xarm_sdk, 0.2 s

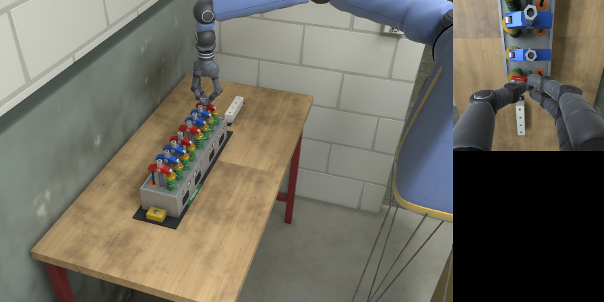R 915 -352 205, 0 1 -100, 100 -4 0, 1, tips 0 -14 176, 15 8 177, -15 13 179. Base. Camera 251 1156 1162, 29 -75 -60, -93 -36 0
arm.set_servo_cartesian([914.6, -352.1, 205.1, 179.9, -0.4, 87.7])
arm.set_gripper_position(8)
arm.move_thumb(0.0, -13.5, 175.5)
arm.move_index(15.2, 7.8, 177.0)
arm.move_middle(-15.2, 12.9, 178.6)
base.move(0.0, 0.0, 0.0)

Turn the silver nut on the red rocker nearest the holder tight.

arm.set_servo_cartesian([914.3, -351.4, 206.4, 179.9, -0.4, 78.2])
arm.set_gripper_position(0)
arm.move_thumb(0.0, 6.5, 165.5)
arm.move_index(15.2, -5.7, 170.0)
arm.move_middle(-15.2, -7.7, 169.0)
base.move(-0.1, -0.1, 0.0)
